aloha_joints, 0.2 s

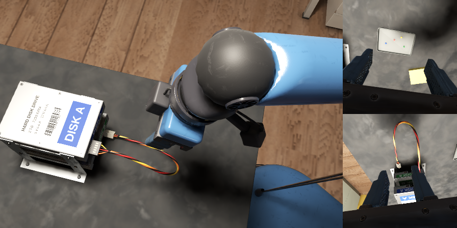R joints -25 4 106 -8 -94 24, 489 -59 157, 31 -1 -95, 1 100 0, 42. L joints -3 21 86 0 -107 3, 557 194 161, 0 0 -100, 0 100 0, 94. Torso joints 807. Camera 455 127 665, 4 -38 -92, -97 -22 5
[-0.046, 0.364, 1.510, -0.001, -1.874, 0.046, 1.00, -0.436, 0.072, 1.856, -0.141, -1.638, 0.418, 0.44, 0.807]

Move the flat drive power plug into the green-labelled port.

[-0.046, 0.364, 1.509, 0.000, -1.874, 0.046, 1.00, -0.502, 0.103, 1.762, -0.209, -1.492, 0.491, 0.44, 0.807]
